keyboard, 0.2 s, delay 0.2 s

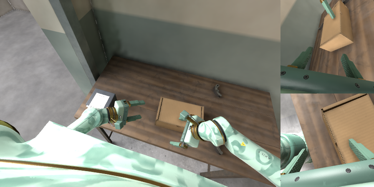R 169 602 187, -35 89 28, 44 -11 89, 110. L 0 572 275, 88 34 32, -19 89 -42, 76. Base. Head 19 57. Camera 684, 0 84 54, 100 0 0

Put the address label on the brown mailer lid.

R> d15 r15 w8 q2 j2 L> a47 r4 s6 k1 q9 j7
